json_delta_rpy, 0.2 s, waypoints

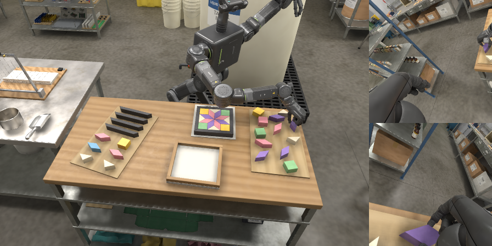R 637 -39 41, 0 0 -100, 95 32 0, 17, tips 16 24 124, 15 69 125, 6 44 70, -10 40 62, -21 40 56. L 267 291 451, 0 0 -100, -100 0 0, 96, tips 15 12 123, 21 -106 124, 4 -106 125, -13 -107 122, -28 -104 102. Base. Camera 1071 -1228 1100, -54 48 -69, 67 74 -1

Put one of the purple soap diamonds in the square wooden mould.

{"right": {"position": {"x": -0.1, "y": 0.1, "z": 0.2}, "grip": 0.02, "thumb": {"thumb_x": 0.9, "thumb_y": 12.7, "thumb_z": -2.8}, "index": {"index_x": 1.2, "index_y": -12.9, "index_z": -2.9}, "middle": {"middle_x": 0.0, "middle_y": 0.0, "middle_z": -3.0}, "ring": {"ring_x": 0.0, "ring_y": 0.0, "ring_z": -3.0}, "little": {"little_x": 0.2, "little_y": 0.4, "little_z": -1.3}}, "left": {"position": {"x": -0.2, "y": 0.0, "z": 0.0}}}
